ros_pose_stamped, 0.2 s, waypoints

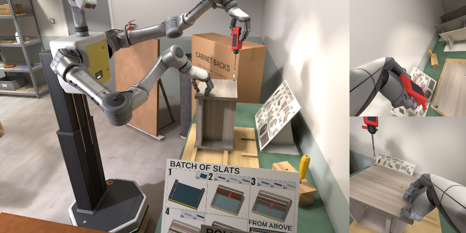R 683 -70 1077, 4 36 -93, 100 -2 3, 24, tips 15 31 134, 24 70 136, 7 71 135, -11 71 132. L 845 143 1284, 7 -1 -100, -82 57 -6, 36, tips 12 -10 136, 25 -61 136, 4 -63 138, -12 -53 132. Base. Camera 807 -1200 1509, -20 87 -45, 98 21 -3
right_pose: {position: {x: 0.6833, y: -0.0702, z: 1.0767}, orientation: {x: -0.701, y: -0.689, z: -0.142, w: 0.116}}
right_gripper: {position: 0.0236}
right_thumb: {thumb_x: 0.0153, thumb_y: 0.0306, thumb_z: 0.1344}
right_index: {index_x: 0.0245, index_y: 0.0701, index_z: 0.1358}
right_middle: {middle_x: 0.0066, middle_y: 0.0706, middle_z: 0.1351}
right_ring: {ring_x: -0.0114, ring_y: 0.0713, ring_z: 0.1315}
left_pose: {position: {x: 0.8452, y: 0.1426, z: 1.2839}, orientation: {x: -0.463, y: 0.886, z: -0.019, w: 0.030}}
left_gripper: {position: 0.0355}
left_thumb: {thumb_x: 0.0117, thumb_y: -0.0101, thumb_z: 0.1361}
left_index: {index_x: 0.0252, index_y: -0.0609, index_z: 0.1359}
left_middle: {middle_x: 0.0036, middle_y: -0.0627, middle_z: 0.1376}
left_ring: {ring_x: -0.0119, ring_y: -0.0532, ring_z: 0.1316}
base: {forward: 0.0000, left: 0.0000, turn_left: 0.000}

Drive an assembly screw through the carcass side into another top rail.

right_pose: {position: {x: 0.6836, y: -0.0695, z: 1.0613}, orientation: {x: -0.703, y: -0.685, z: -0.135, w: 0.132}}
right_gripper: {position: 0.0237}
right_thumb: {thumb_x: 0.0156, thumb_y: 0.0304, thumb_z: 0.1344}
right_index: {index_x: 0.0245, index_y: 0.0703, index_z: 0.1358}
right_middle: {middle_x: 0.0066, middle_y: 0.0704, middle_z: 0.1353}
right_ring: {ring_x: -0.0142, ring_y: 0.0833, ring_z: 0.1361}
left_pose: {position: {x: 0.8470, y: 0.1423, z: 1.2811}, orientation: {x: -0.463, y: 0.886, z: -0.019, w: 0.030}}
left_gripper: {position: 0.0206}
left_thumb: {thumb_x: 0.0057, thumb_y: -0.0581, thumb_z: 0.1261}
left_index: {index_x: 0.0192, index_y: -0.0302, index_z: 0.1191}
left_middle: {middle_x: 0.0056, middle_y: -0.0426, middle_z: 0.1270}
left_ring: {ring_x: -0.0118, ring_y: -0.0534, ring_z: 0.1317}
